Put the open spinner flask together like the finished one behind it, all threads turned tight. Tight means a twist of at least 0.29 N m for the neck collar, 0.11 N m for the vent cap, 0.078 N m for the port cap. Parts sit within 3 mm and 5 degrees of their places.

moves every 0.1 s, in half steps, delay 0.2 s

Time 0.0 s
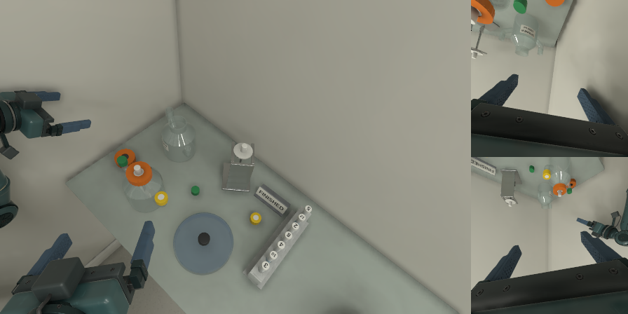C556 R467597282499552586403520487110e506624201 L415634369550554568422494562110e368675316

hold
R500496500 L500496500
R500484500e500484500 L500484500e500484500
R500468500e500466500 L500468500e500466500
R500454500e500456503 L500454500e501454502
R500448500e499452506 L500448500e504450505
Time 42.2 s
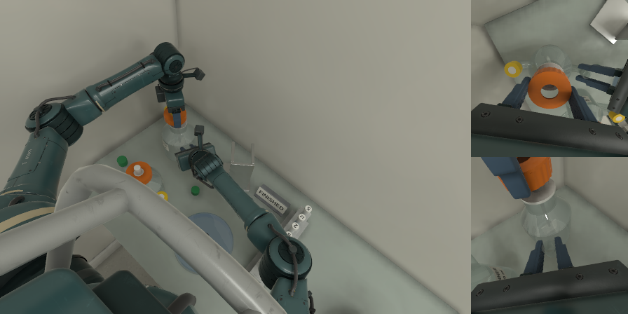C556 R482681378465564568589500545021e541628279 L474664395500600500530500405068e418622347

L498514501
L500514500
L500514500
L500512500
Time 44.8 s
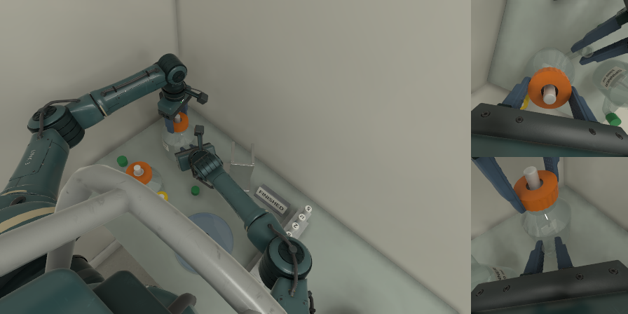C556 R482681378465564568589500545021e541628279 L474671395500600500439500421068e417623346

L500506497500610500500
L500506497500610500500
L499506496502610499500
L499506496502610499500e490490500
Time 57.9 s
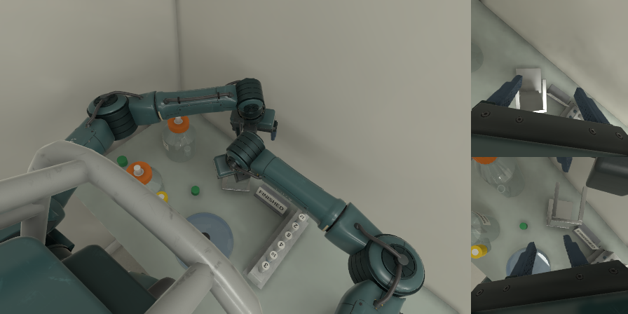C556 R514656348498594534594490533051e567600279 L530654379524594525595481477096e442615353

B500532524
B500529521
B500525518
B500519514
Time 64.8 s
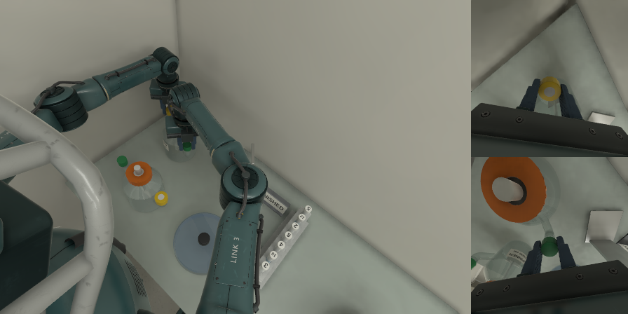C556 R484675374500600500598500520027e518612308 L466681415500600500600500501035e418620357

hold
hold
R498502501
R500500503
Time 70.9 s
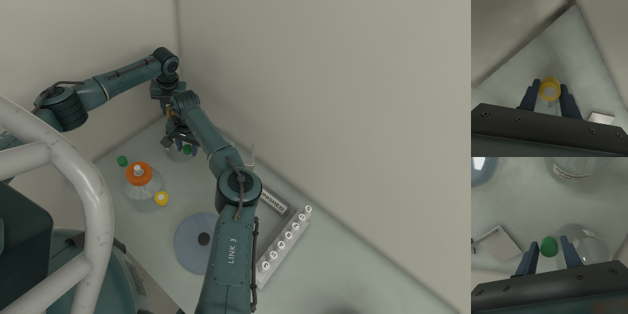C556 R484680375500600500401500511040e517615308 L466681415500600500600500501035e418620357

R500500500500464500500
R500500500500488500500
hold
R500500500500500500460
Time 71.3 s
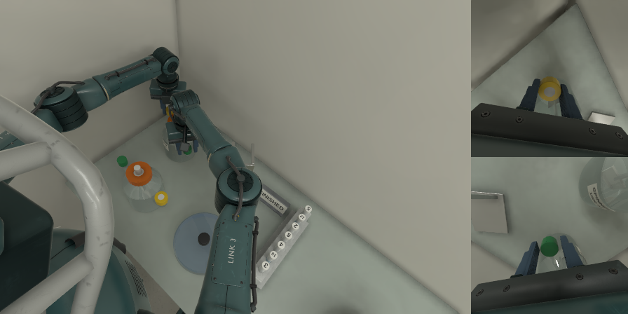C556 R484680375500600500405500470040e517615308 L466681415500600500600500501035e418620357

hold
hold
hold
hold
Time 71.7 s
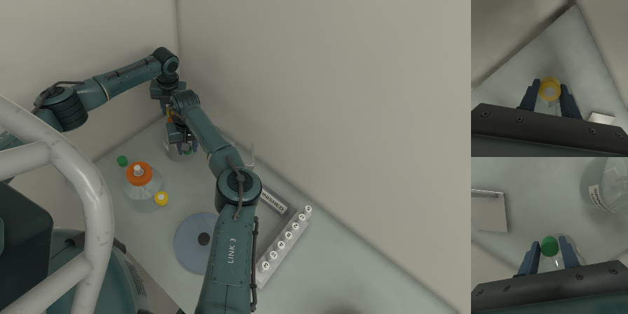C556 R484680375500600500405500469028e517615308 L466681415500600500600500501035e418620357

hold
R500500500500506500500
R500500500500526500500
R500500500500552500500
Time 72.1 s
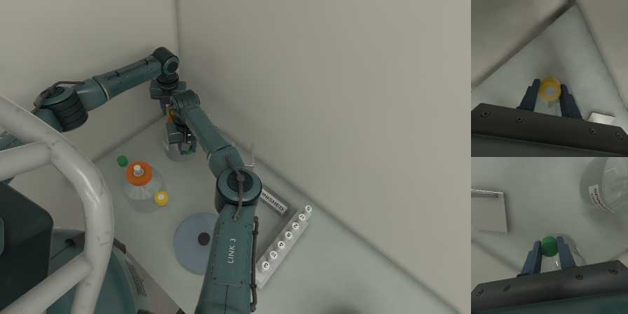C556 R484680375500600500404500471027e517615308 L466681415500600500600500501035e418620357

R500500500500576500500
R500500500500594500500
R499500498500602500500
R499500498500604500500
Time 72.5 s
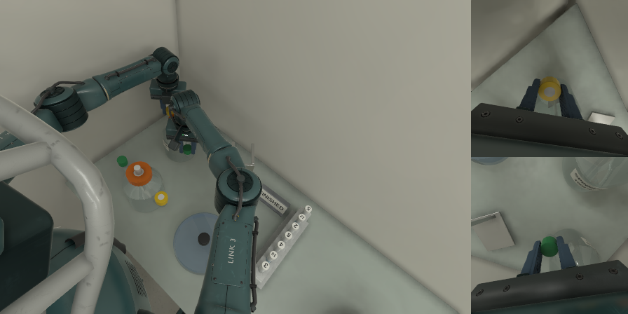C556 R484680375500600500403500523027e517615308 L466681415500600500600500501035e418620357

R500500500500602500500
R500500500500602500500
R500500500500604500500 L500500500500504500500
R500500500500604500500 L500500500500510500500
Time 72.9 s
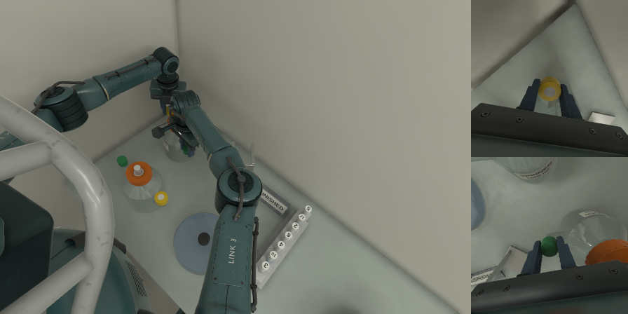C556 R484680375500600500446500584027e517615308 L466681415500600500600500501035e418620357

R501500502500604500500 L500500500500516500500
R504500502500600500500 L499500498500518500500
R504500502500584500500 L499500498500518500500
R504500502500564500500 L499500498500518500500
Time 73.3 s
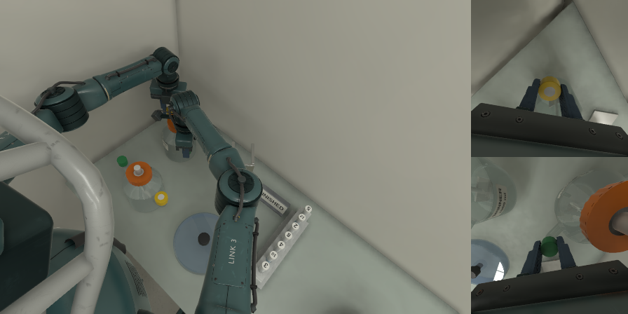C556 R483680375500600500519500598027e517616308 L466681415500600500600500493036e418620357

R504500502500536500500
R504500502500514500500 L497500500
hold
R505500504
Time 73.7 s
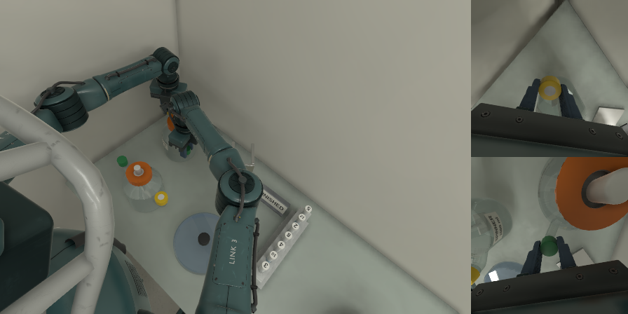C556 R483680375499600500546500589027e517616308 L466681415500600500599500487036e418620357

R505500504499502498522 L497500500500504500522
hold
R500500500500502500500
hold
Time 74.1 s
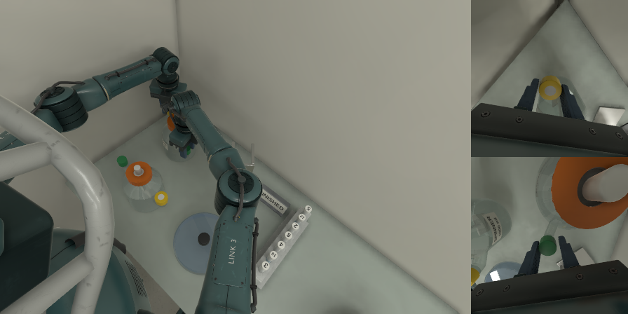C556 R484680375500600500547500588042e516616308 L466681415500600500599500486049e417620358

hold
hold
R500494500 L500494500500498500500
R500470500 L502468499500488500500
R502446499503498500500 L504440499502480499500e490470510
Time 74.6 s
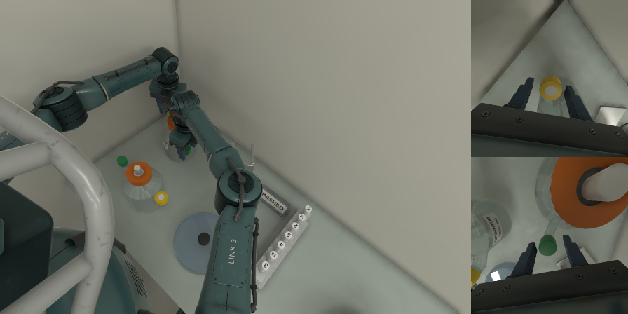C556 R484680375500600500548500588049e517616308 L466681415500600500599500485057e417620358

R507442490513492500500e560478490 L514430492505482496500e483468510
R512448479523486501500 L525432484506486495500
R517450470528482501540 L538434477510490493533
R524446452529476499500 L549430469514496489500
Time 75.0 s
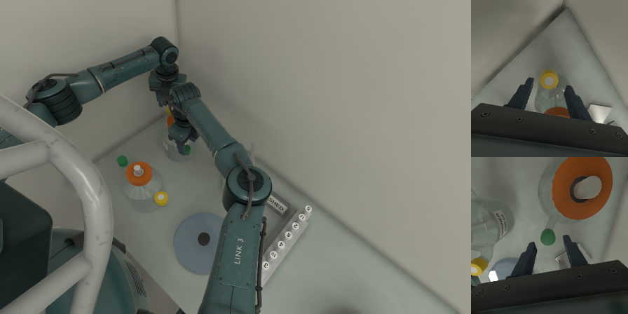C556 R485670373500600506544494590049e528611306 L468669413502600503600499497057e414615359

R529444431525470497500 L562426459516502488500
R532442422518468494500 L568424457516508488500
R534444418511468492500 L571424455514512489500
R533444421508470491500 L570424456513516490500
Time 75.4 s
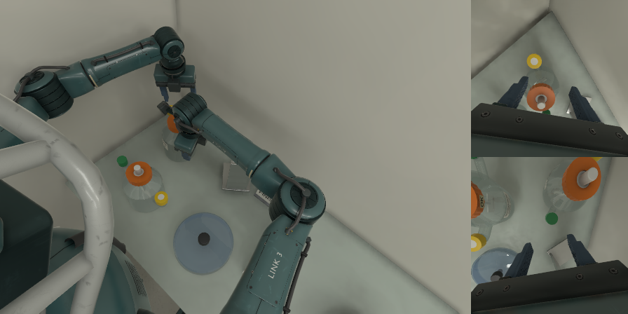C556 R490658362498596526527475593073e550605295 L479653406509599513600491498085e412611360

R533446423507470490500 L565428457512520493500
R526458438506476491500 L554440465515524494500e516472498
R517472455502482493500 L539458476515524494500e504480499
R508486477500490497500 L520480490509514496500
